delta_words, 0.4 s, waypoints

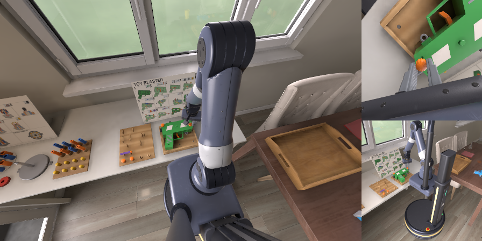R 63 668 395, 0 100 0, -99 0 16, 21. Base. Head -13 58. Camera 1519, 0 85 53, 100 0 0

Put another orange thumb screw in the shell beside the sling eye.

R left 1 down 17 close 9 B500500500
